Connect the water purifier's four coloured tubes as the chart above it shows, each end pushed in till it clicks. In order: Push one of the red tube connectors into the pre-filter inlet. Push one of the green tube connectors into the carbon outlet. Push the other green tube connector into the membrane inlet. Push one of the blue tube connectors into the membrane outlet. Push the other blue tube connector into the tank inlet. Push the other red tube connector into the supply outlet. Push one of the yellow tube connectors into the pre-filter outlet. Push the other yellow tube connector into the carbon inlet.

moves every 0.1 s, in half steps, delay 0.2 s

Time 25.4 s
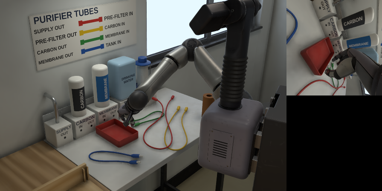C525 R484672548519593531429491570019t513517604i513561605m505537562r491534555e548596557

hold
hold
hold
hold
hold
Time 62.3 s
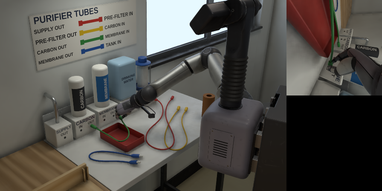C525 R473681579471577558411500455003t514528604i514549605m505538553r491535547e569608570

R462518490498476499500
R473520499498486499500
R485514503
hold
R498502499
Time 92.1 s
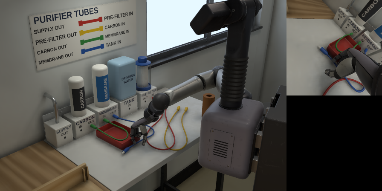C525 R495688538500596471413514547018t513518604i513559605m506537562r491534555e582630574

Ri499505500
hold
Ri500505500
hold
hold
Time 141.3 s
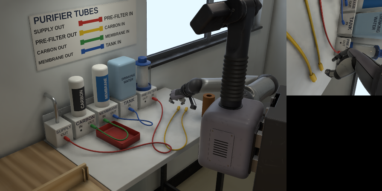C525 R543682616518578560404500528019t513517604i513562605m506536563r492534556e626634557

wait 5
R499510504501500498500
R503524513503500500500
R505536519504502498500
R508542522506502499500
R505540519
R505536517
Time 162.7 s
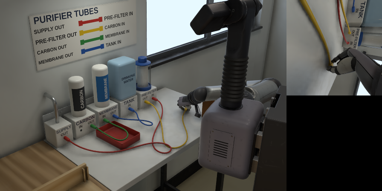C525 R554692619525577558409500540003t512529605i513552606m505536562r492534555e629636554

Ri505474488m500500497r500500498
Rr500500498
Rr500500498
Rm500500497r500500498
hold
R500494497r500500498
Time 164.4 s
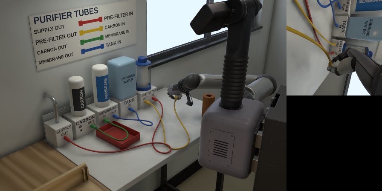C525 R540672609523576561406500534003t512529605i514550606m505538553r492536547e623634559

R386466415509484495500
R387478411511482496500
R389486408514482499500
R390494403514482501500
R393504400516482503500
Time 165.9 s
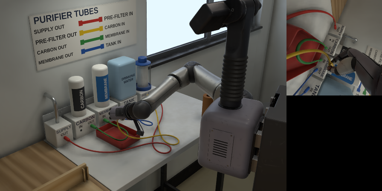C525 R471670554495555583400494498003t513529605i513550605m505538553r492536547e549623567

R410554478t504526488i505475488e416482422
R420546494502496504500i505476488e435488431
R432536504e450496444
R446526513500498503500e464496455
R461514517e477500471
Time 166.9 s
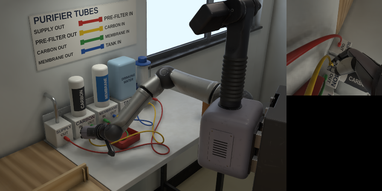C525 R442685550487551585401491491002t512529604i513550605m505538553r492536547e523619545

hold
hold
hold
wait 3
R503498497
hold
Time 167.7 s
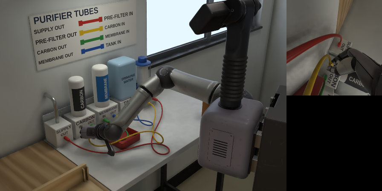C525 R442686550487551585401491491003t513528605i513551606m505538553r492536547e523619545

hold
hold
hold
hold
hold
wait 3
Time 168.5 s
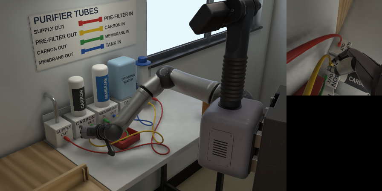C525 R442685550487551585401491491003t513528605i513551606m505538553r492536547e523619545

hold
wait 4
Rt501513496
hold
hold
hold
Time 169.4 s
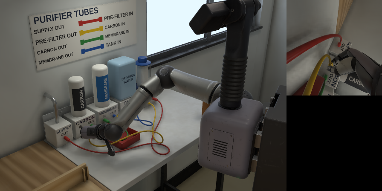C525 R442685550487551585401491491003t513528605i513551606m505538553r492536547e523619545

hold
hold
hold
hold
hold
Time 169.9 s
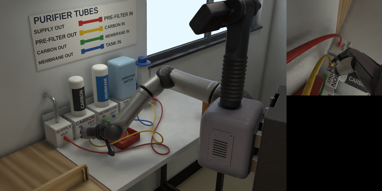C525 R442685550487551585401491491003t512528605i513550606m505538553r492536547e523619545

hold
hold
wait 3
Rt504513496
hold
hold
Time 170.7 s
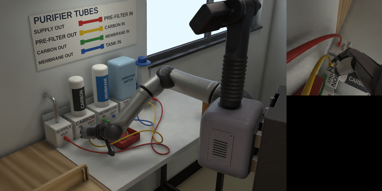C525 R442685550487551585401491491003t511528605i513550606m505538553r492536547e523619545

hold
hold
hold
hold
hold
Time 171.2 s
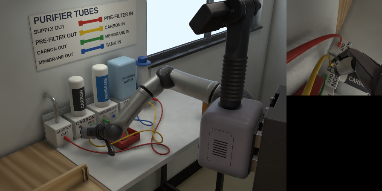C525 R442685550487551585401491491003t512528605i513550606m505538553r492536547e523619545

hold
R503496500491500511500e505490504
R504492501481500520500
R505490504472500529500e519484521
R505490504469500532500e522484523
R505490504469500532500e519482518
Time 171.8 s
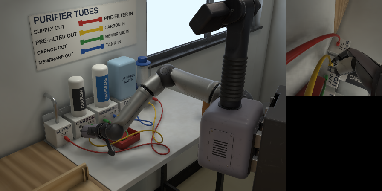C525 R442685550484555582402484491003t513528605i513550606m505538553r492536547e524618546

R504490501470500530500
R503492500478500521500
hold
hold
hold
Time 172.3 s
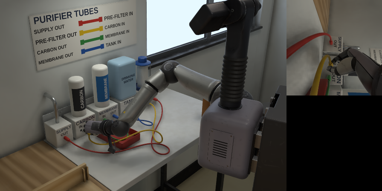C525 R442684550472566570407463497003t513528605i513550606m505538553r492536547e528616550

hold
hold
hold
hold
hold
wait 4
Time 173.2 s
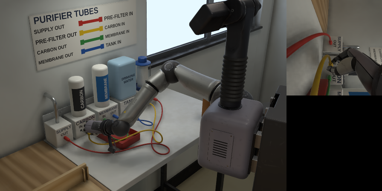C525 R442684550471566569407463497003t513528605i513550606m505538553r492536547e529616550

hold
hold
hold
hold
hold
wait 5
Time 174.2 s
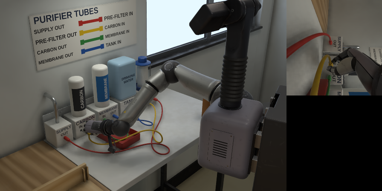C525 R442684550471566569407463497003t513528605i513550606m505538553r492536547e529616550

hold
hold
hold
hold
hold
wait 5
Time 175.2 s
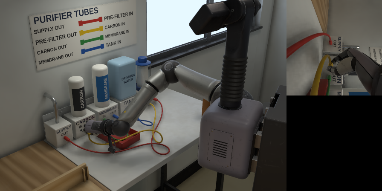C525 R442684550471566569407463497003t513528605i513550606m505538553r492536547e529616550

hold
hold
R498500499503490493500
R496502499505478484500
R496502499508470478500
R496502499507466475500
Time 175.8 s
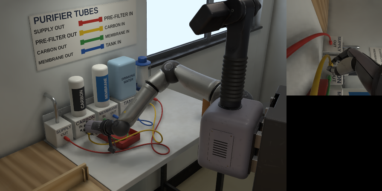C525 R442684550471566569407463496003t513528605i513550606m505538553r492536547e529616550

R496502499507466475500
R494502501507466475500t501513496
R493502499507466475500
R493500499509466476500
R494500498509466476500
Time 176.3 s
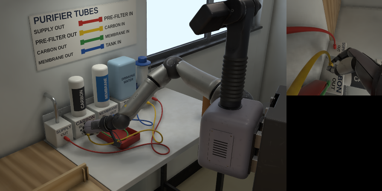C525 R441685550467568565406480473003t513528605i513550606m505538553r492536547e531611551

R496502499509468476500
R496502499505478481500
hold
R500498497
hold
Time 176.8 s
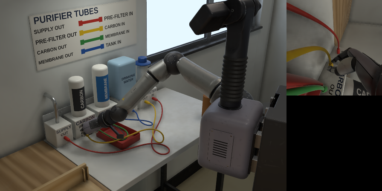C525 R440686551464570562412497453003t512528605i513550606m505538553r492536547e531606549

hold
hold
hold
hold
hold
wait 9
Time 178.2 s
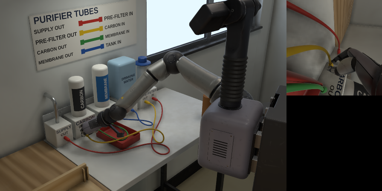C525 R439686551464571561413500450003t512528605i513550606m505538553r492536547e530605548

Rt503513496
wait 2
R498498499
R496500502
R493500505
R492500507
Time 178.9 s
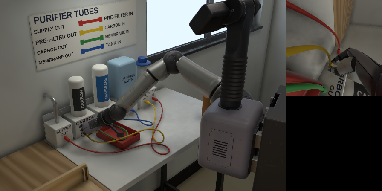C525 R439686551464571561413499450003t512528605i513550606m505538553r492536547e530605548

R491498508
R491498508
R493498505
R496498502
hold
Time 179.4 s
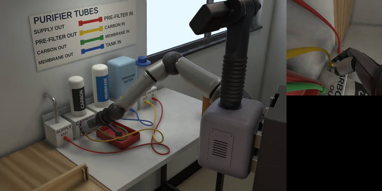C525 R438686552464571561413500450003t512528605i513550606m505538553r492536547e530606548

Rt502515495i502485495
Rt503518494i503483493
Rt503521492i504481492
Rt503523491i504479490
Rt504525489i505477489
Rt504526488i505476488
hold
Rt504526489
hold
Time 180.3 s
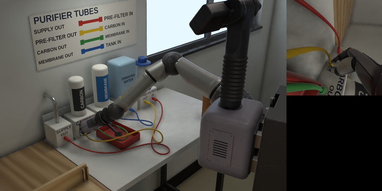C525 R437686552464571561414500450003t513528605i513549605m505538552r492536547e529606548

Rt504531484i506471484
R500498503t505533483i507470483
R502496504
R502494507
R501494508
R497496513
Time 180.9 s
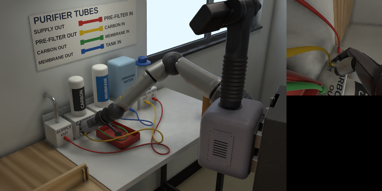C525 R437686553464571561414500450002t512529605i513549605m505538552r492536547e530606548

R492496517
R488496521502500501500e502514510
R487498523
R485496524
R483498527
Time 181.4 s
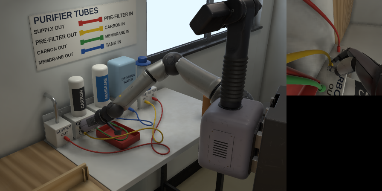C525 R436685554464571560414500449002t512529605i513549605m505538552r492536547e530607548

R483498527
R485500524
hold
R492498519
R496498512
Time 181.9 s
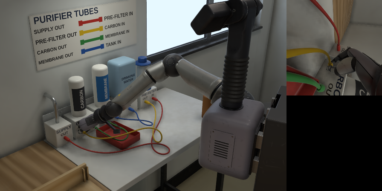C525 R435685555464571560414500448003t514528605i514548605m505538552r492536547e529608549

R499500507
R503500500
R504500498
hold
hold
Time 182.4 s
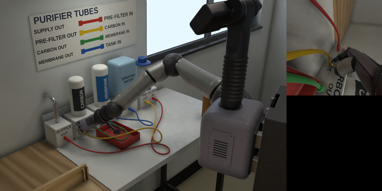C525 R436685555464571560414500449003t513528605i513548605m505538552r492536547e530608549

hold
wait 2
R500498500t503520492i503482492
R501498498502500501500t500502500i500498500
R500498497t500499500i499501500
R502498494t500497500i496503500
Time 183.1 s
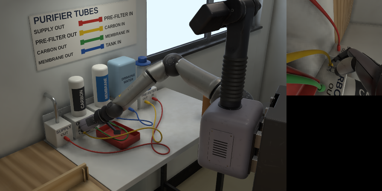C525 R436685555464571561414499449003t512528605i517549605m505538553r492536547e530608549

R506486489t500497499i498503499
R515470479t501493499i499507499m500500502r500499502
R526448465t501490499i499511500m500499504r500499504
R538430453t501493500i500508500m500498505r500498505
R548414447t500497500m500499506r500498505
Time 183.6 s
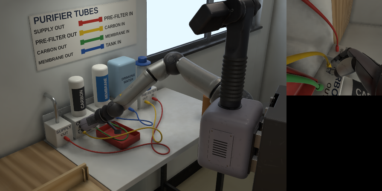C525 R437683554463570561414499449012t512522604i513555605m505538553r492535548e531607550

R555408444i500501500m500500505r500499504
R554410449m500501504r500500503e548410472
R551420456m500500503
R541436466m500500502r500500502
R531450474r500500501
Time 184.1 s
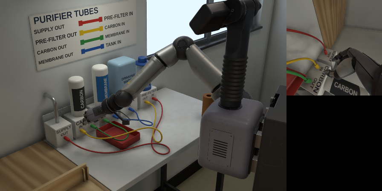C525 R447666543463570561414499449019t512517604i513561605m505537561r492534554e539591547

R518470484
R510484490
hold
hold
hold
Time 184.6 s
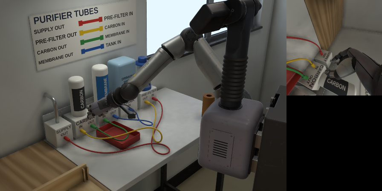C525 R452658539463570561414499449019t512517604i513561605m505536562r492534555e545582543

hold
hold
hold
hold
hold
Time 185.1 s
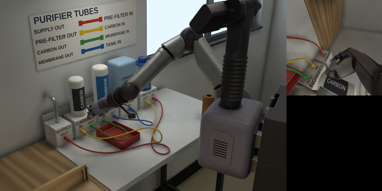C525 R452658539463570561414499449019t512517604i513561605m505536562r492534555e545581543

hold
hold
